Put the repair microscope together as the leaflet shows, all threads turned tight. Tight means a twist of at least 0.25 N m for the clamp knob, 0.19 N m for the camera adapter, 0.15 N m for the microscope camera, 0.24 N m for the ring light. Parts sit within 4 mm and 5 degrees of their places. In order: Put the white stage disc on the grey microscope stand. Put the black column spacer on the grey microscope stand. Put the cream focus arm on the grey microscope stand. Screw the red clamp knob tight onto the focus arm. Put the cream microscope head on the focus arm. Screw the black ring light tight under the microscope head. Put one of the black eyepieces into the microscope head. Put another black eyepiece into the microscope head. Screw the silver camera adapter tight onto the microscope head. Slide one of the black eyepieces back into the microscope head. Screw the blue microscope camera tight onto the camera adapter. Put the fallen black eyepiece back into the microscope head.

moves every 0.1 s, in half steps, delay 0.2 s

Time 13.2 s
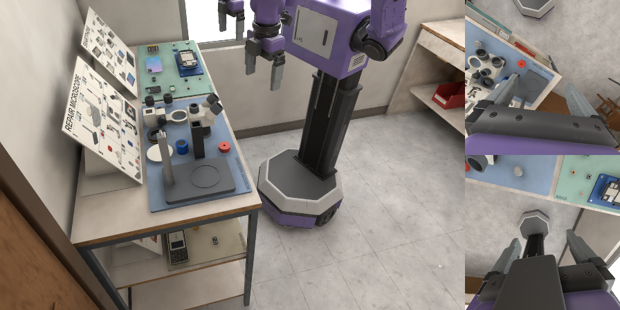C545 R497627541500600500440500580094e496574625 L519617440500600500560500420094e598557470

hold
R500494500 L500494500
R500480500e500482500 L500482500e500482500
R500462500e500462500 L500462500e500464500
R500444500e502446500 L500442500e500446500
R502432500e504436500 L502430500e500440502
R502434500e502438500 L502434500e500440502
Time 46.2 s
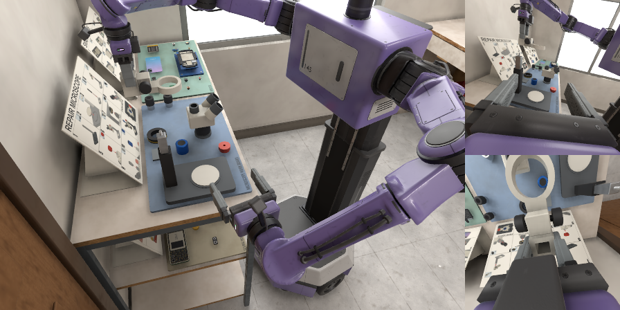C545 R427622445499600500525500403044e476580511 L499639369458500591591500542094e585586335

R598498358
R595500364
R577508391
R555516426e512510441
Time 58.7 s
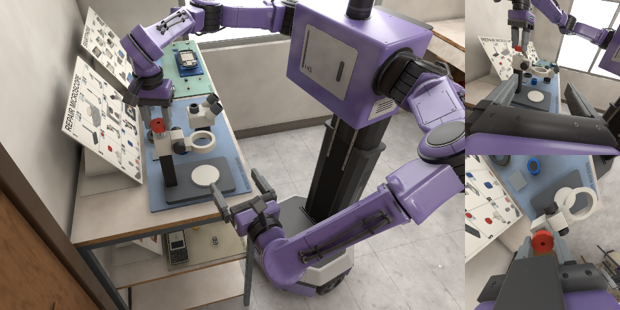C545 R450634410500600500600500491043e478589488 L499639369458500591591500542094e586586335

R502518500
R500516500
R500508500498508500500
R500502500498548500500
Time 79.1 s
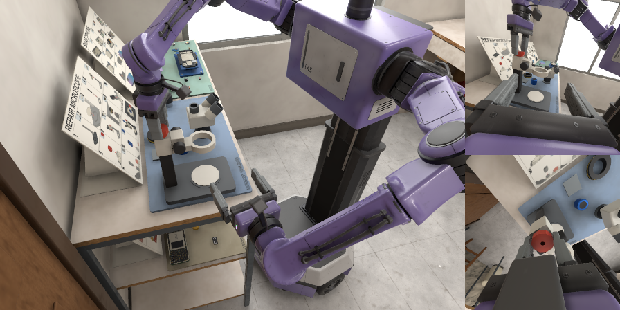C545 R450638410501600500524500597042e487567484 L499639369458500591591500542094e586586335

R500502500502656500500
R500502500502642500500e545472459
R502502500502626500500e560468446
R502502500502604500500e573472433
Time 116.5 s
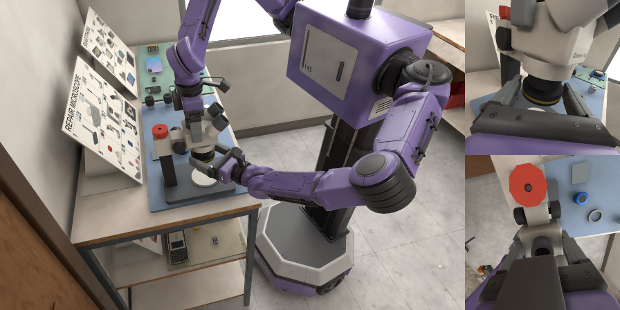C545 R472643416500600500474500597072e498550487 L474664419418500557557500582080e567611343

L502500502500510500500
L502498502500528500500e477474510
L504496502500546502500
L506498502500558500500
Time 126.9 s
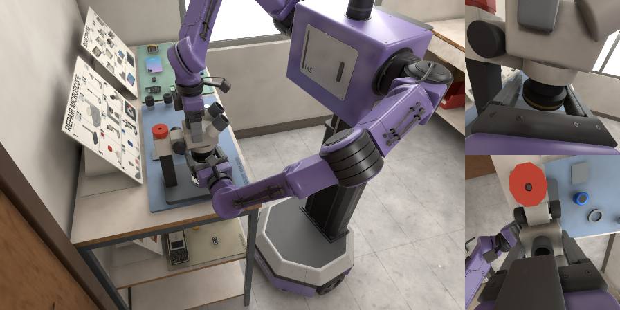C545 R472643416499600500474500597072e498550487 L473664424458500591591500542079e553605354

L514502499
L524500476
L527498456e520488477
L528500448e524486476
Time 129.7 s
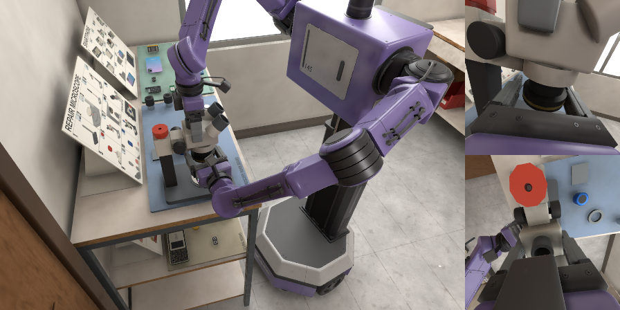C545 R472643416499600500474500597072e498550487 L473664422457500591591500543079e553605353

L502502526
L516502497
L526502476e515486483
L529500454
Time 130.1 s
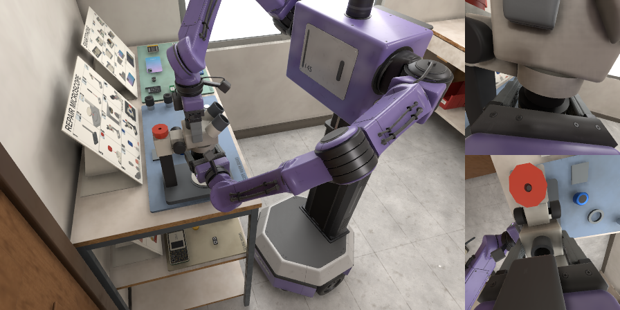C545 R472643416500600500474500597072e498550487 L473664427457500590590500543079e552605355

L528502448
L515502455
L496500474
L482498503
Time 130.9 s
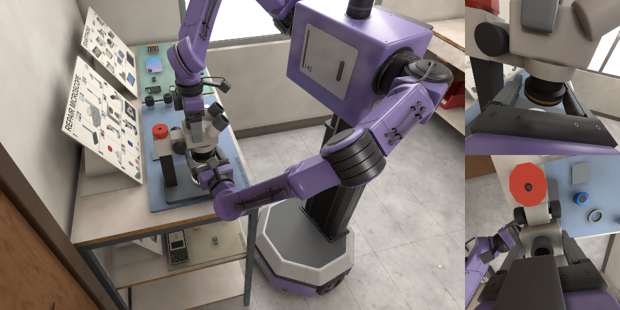C545 R472643416500600500474500597072e498550487 L474664422458500591591500542079e554605353

L500502526
L514502501
L526502478
L533502460
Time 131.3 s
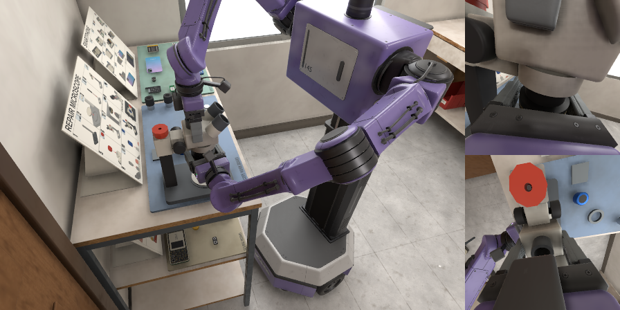C545 R472643416500600500474500597072e498550487 L472664426457500590590500543077e552605355

L528500448
L515502457
L496502474
L482500501
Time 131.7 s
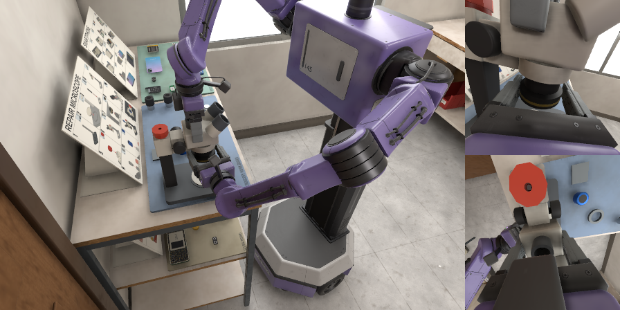C545 R472643416500600500474500597072e498550487 L476664420457500590590500543078e556604351

L476498528
L477498547
L476498553
L487498543
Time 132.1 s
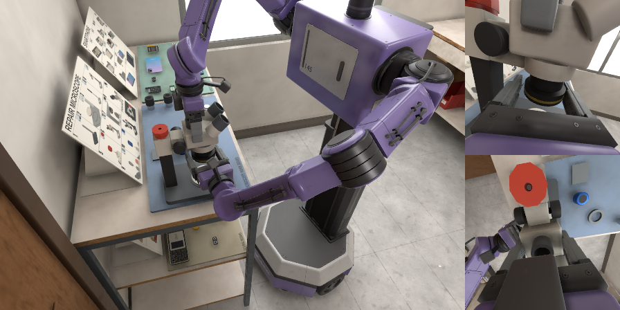C545 R472643416500600500474500597072e498550487 L474664421458500591591500542079e555605352

L502502526
L516502499e504490494
L526502476
L529500456
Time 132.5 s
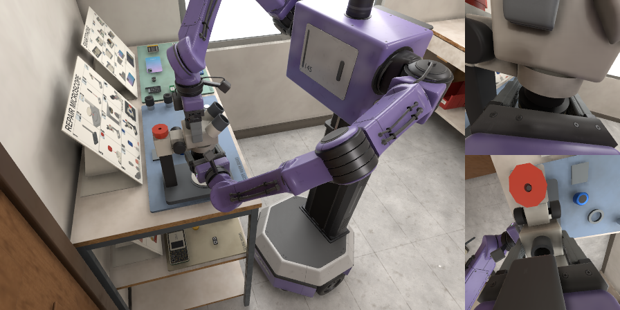C545 R472643416500600500474500597072e498550487 L473664427457500590590500543079e552605355

L528502448
L515502455
L496502474
L480500503
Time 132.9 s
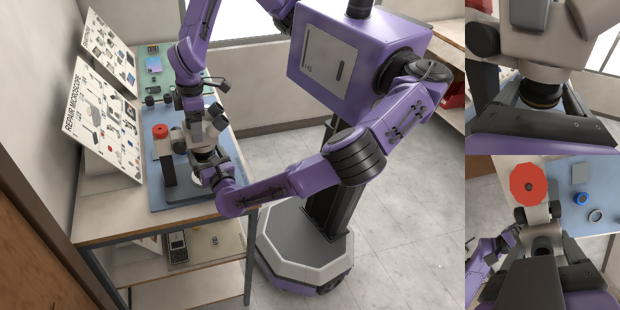C545 R472643416500600500474500597072e498550487 L476664421457500590590500543078e554604352

L476500528
R500500502500500500500 L477500547
L476498553
L487498543
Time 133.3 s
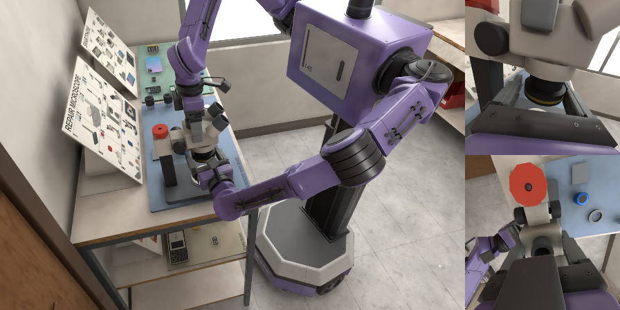C545 R472643416500600500474500597072e498550487 L474664422458500591591500542079e553605353

L500498524
L514502497
L524502478
L531502460
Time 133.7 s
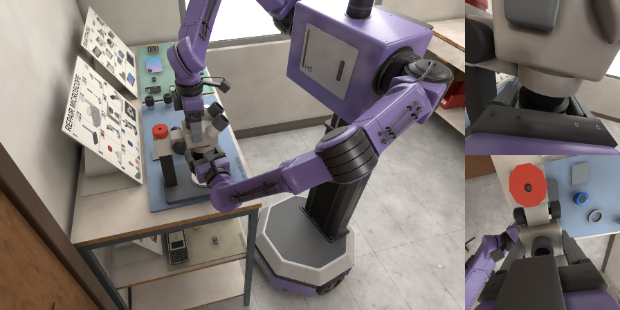C545 R472643416500600500474500597072e498550487 L472663426457500590590500543078e552605355

L530502448
L517502459
L505500478
L494498500
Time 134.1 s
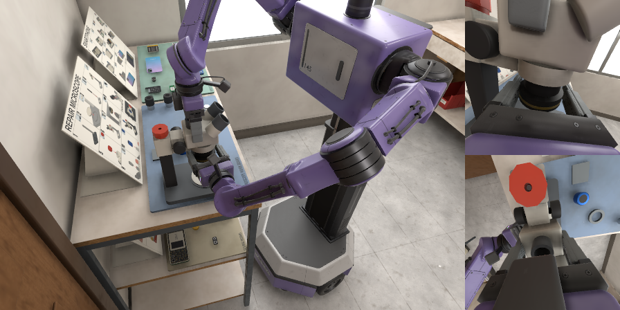C545 R472643416500600500474500597072e498550487 L476664420457500590590500543078e555604351

L492498505
hold
hold
hold
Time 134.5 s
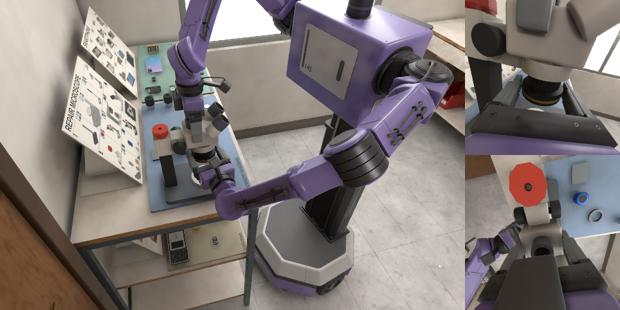C545 R472643416500600500474500597072e498550487 L475664420457500590590500543078e555604352

L500500502500500500489
hold
hold
L500500500500498500500
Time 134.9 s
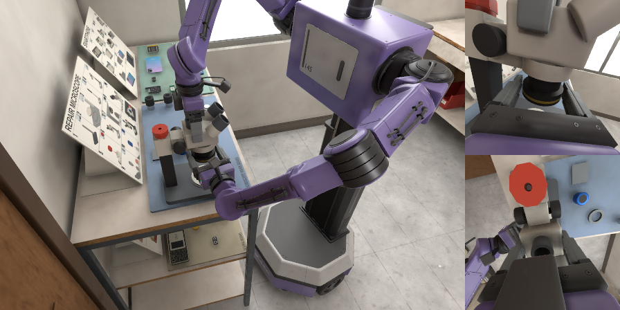C545 R472643416500600500474500597072e498550487 L475664420457500590590500543071e555604352

L498500500500484500500
L496500498500470500500
L494500498500456500500e538502466
L494498496500450500500
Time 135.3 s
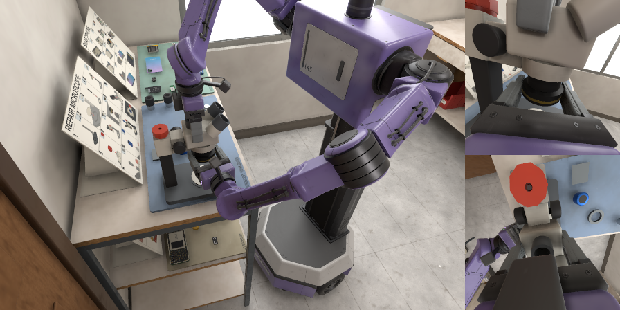C545 R472643416500600500473500596072e498550487 L475664420453500588588500547072e557604350

L496498496500446500500
L496500496500448500500
L496500496500450500500
L496500496500456500506
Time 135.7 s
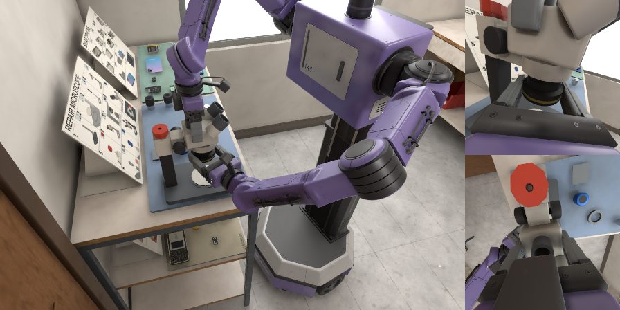C545 R472643416500600500472500596072e498550487 L475663420431500573573500569072e563607345

L498500496500468500500
hold
hold
L500500500500494500500
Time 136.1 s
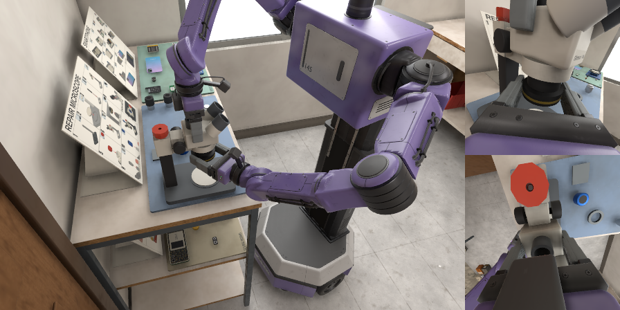C545 R472643416500600500472500596072e498550487 L474663419419500559559500581072e568612343

hold
hold
hold
hold
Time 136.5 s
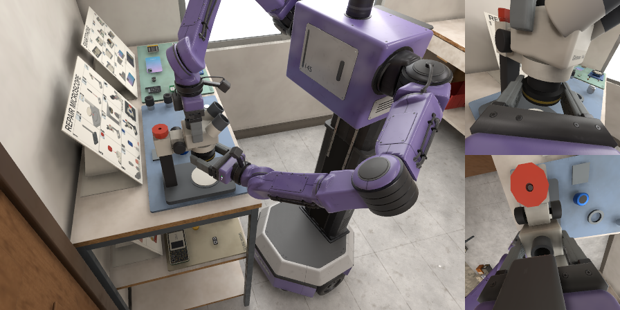C545 R472643416500600500472500596072e498550487 L474663419419500558558500581072e568613343

R500500502500504502522 L500500500500500500490
R500492502 L500500500498504500500
R500450500500502502500
R500404500500500500500e518474527
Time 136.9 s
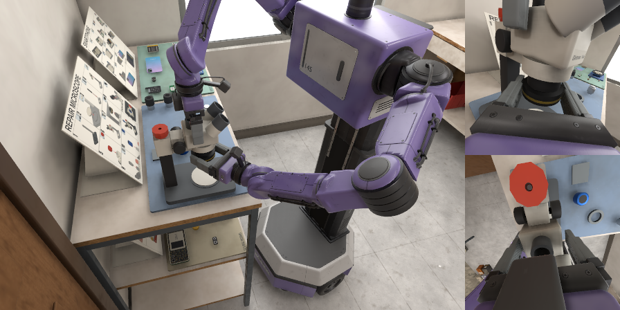C545 R472643417500600500473500596094e498550487 L474663419419500558558500581071e568613343

R495376508500496500500
R490378525
R480416555500494500500
R468464582500494500500
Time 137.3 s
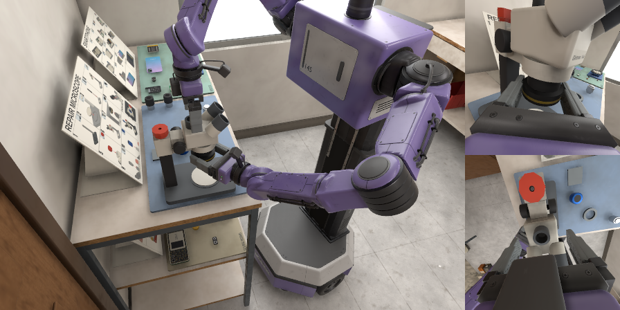C545 R472627417500600500472500596094e501546492 L474663419419500559559500581071e568612343

R456514611500494500500e482496593
R449548631500494498500e473510602
R446566643500494498500e471520608
R446574647e473526608 Le494492502
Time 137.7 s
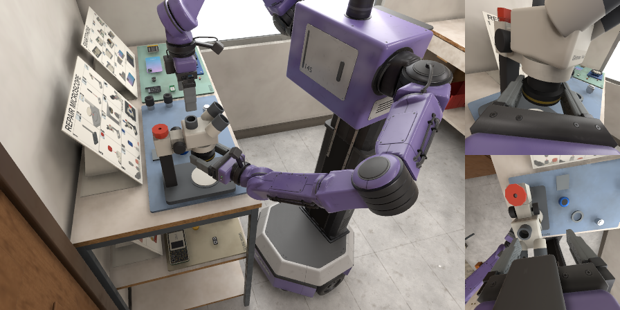C545 R466625432500600500469500595094e500544505 L474663419419500559559500581071e568612343

R446576647502494500500e477530607
R444576647502494500500e481536605
R444578649502494500500e485542601
R444578649500494500500e489548600
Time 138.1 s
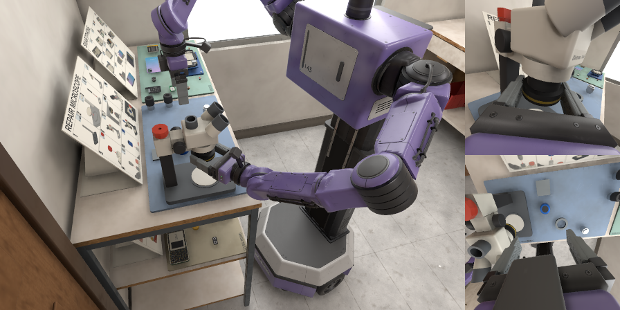C545 R457636455500600500467500594094e495548522 L474663419419500559559500581071e568612343

R444578649500494500500e493552598
R446578649502494500500e496558594
R444578649502494500500e500562588
R444578649502494500500e502566584
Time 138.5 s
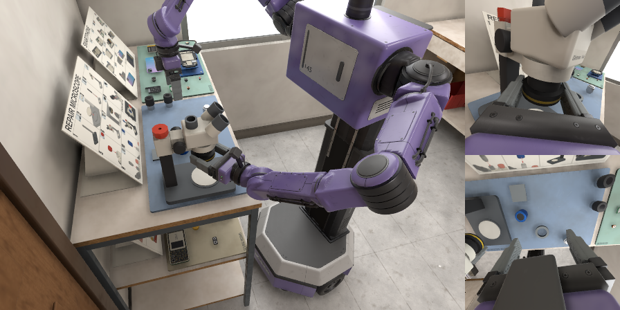C545 R448648478500600499463501593094e494556538 L474663419419500559559500581071e568611343

R442576648e505568578
R444576649502494502500e507568571
R444576647e508568563
R449574637502494502500e505568550
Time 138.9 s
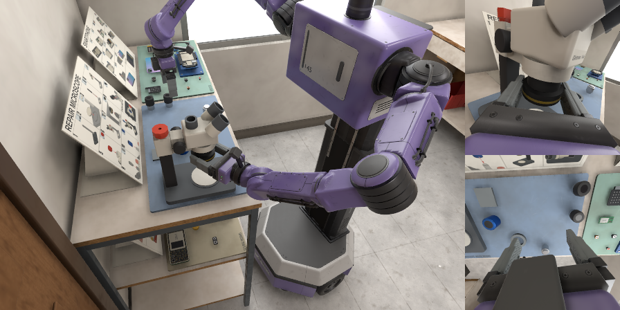C545 R439660500501600499461501592094e494567550 L474663419419500559559500581071e568611343

R459568603
R473560568502498500500
R486540535
hold
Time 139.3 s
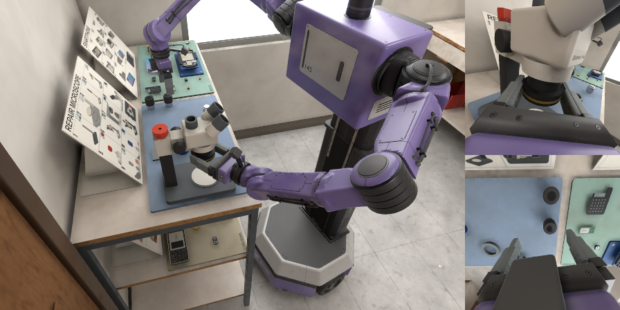C545 R433670517500600499458501591094e495574556 L474663419419500559559500581071e568611343

hold
hold
R500500502
hold
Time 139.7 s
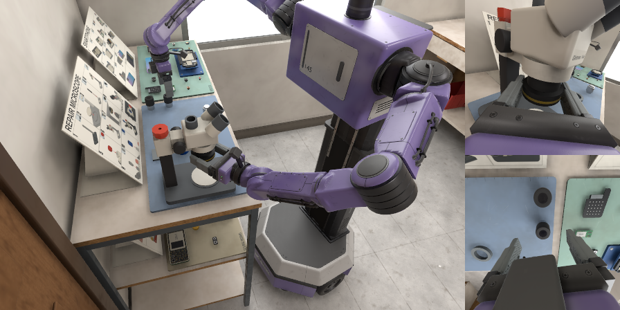C545 R431674520500600500458500591094e494577557 L474663419419500559559500581071e568611343

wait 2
R500518500500500500460
R500538500500500500460
R500552502500500500478
R500556502
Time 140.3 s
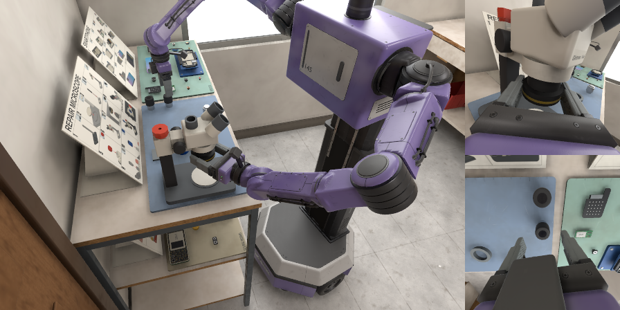C545 R431676520500600500458500591054e493578556 L474663419419500559559500581071e568611343

R500546500
R502536500e490518495
R500522500
R500512500
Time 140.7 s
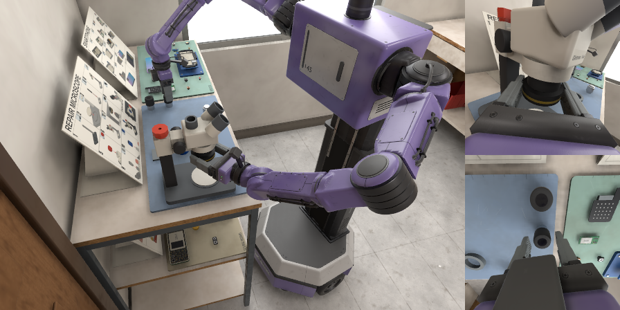C545 R431684520501600500458500591052e491580554 L474663419419500559559500581071e568611343

hold
hold
hold
R500498500500500500479
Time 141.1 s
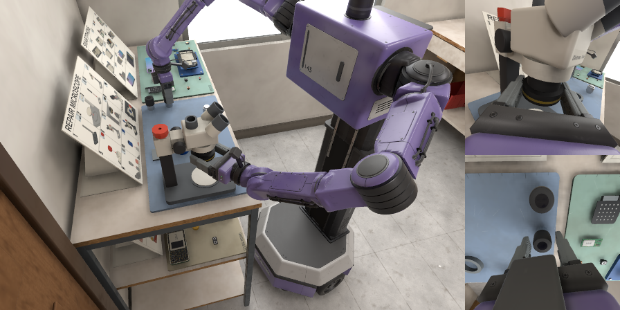C545 R431686520500600500458500591052e490581554 L474663419419500559559500581071e568611343

hold
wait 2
R500500500500500502496
hold
R502496496
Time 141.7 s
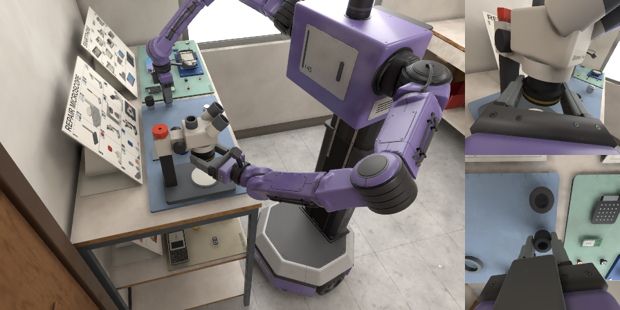C545 R431686520500600500458500591034e490581554 L474663419419500559559500581071e568611343

R511470481498500504500
R523442459497500508500
R541420427497500516500e535450518
R557410400495500520500
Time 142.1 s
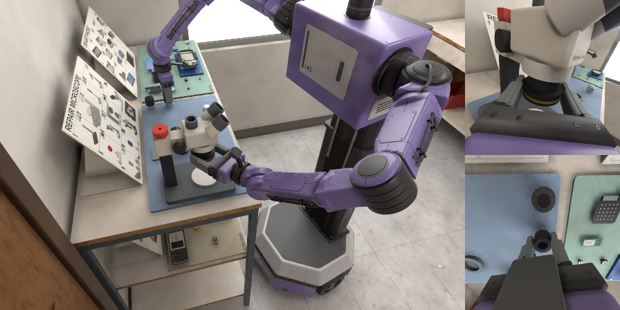C545 R432682518498600499458500591034e492579555 L474663419419500559559500581071e568611343

R566408380494500524500
R571406374492500526500e530418478
R573406373492500526500e528416468
R573406371492500528500e527418460
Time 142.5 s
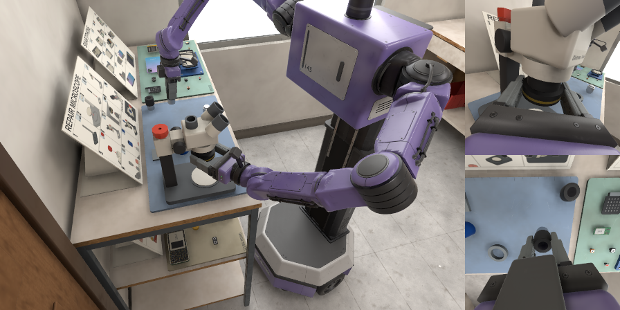C545 R441668501486599497458497591034e497568555 L474663419419500559559500581071e568611343

R573406371492500528500e526416446
R573406371492500528500e527414434
R573406369492500526500e529414424
R573406371492498526500e536416416
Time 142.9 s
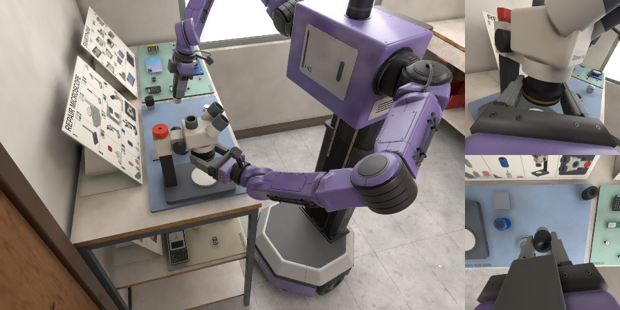C545 R452654481471595493459494591034e501555547 L474663419419500559559500581071e568611343

R575406369492498526500e542420409
R575406369492498528500e540434412
R575406369490500527500e521458427
R573406369490500527500e498480436
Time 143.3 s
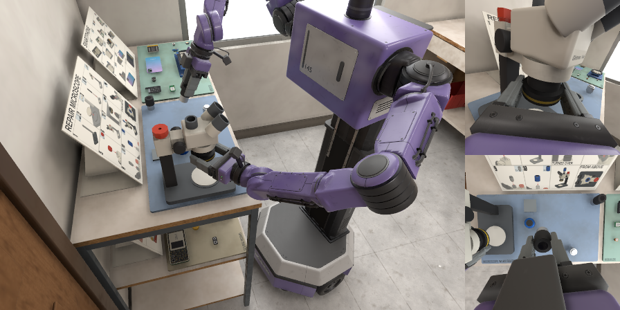C545 R464639461458590490460492591034e507542533 L474663419419500559559500581071e568611343

R573404369490500525500e480496437
R571402368490498527500e485494423
R573400367490498527500e504484410
R575404369490498527500e521478399
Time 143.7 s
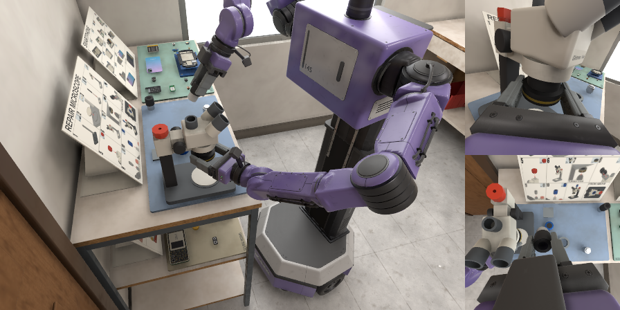C545 R475624441445582486462490592034e507539523 L474663419419500559559500581071e568611343

R580426381492500528500e537476392
R587458400492500528500e537484392
R597508430492498528500e551486391
R601550457492498526500e566488390
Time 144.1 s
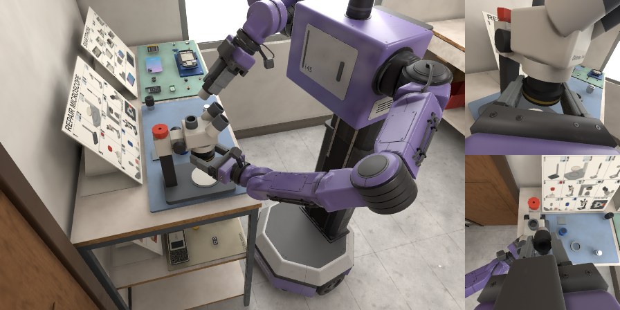C545 R487612423433572483464488592034e511536507 L474663419419500559559500581071e568611343

R578568477493498520500e563492404
R549566487495498514500e545500423
R520546493e523504453
Re510506477
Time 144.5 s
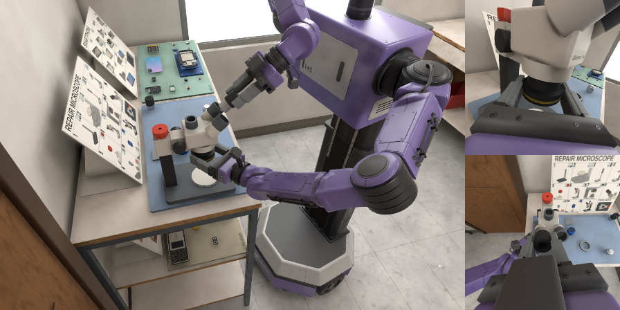C545 R500620417425563480465487593034e520534491 L474663419419500559559500581071e567611343

hold
hold
hold
hold
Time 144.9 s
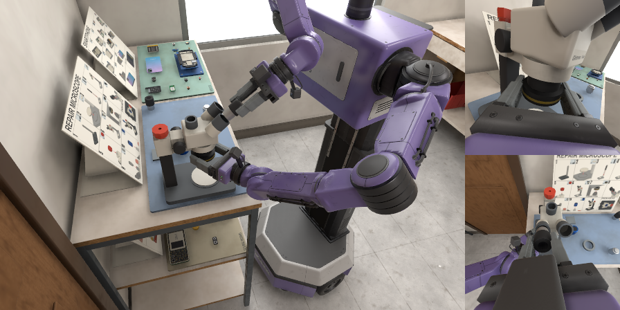C545 R501623416424562480464487592034e521535488 L474663419419500559559500581071e568611343

hold
R496504500500500502500
R492508499
R492510499498500504500
R494508500
R498506502
R500504500500500500500
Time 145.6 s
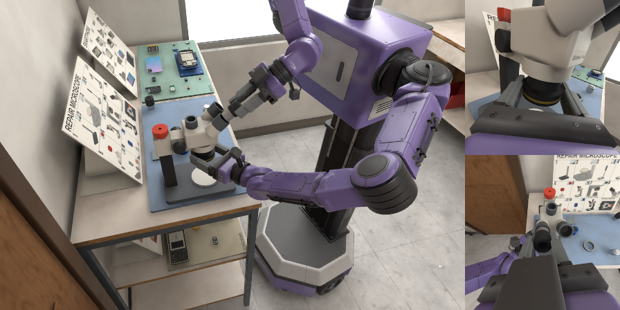C545 R500624416424561479464487592034e522535487 L474663419419500559559500581071e568611343

R498504500502500494500
R494502500505500486500
R490502497505500480500
R488504497505500480500
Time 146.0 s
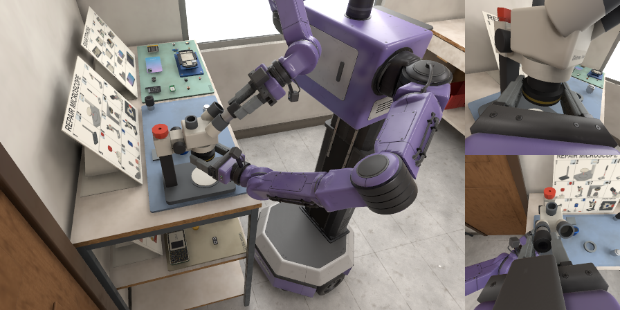C545 R499625416424562479464487592034e521535487 L474663419419500559559500581071e568611343

R484508495503500484500
R480514495e468514502
R480516495e476514496
R482516497e482512493
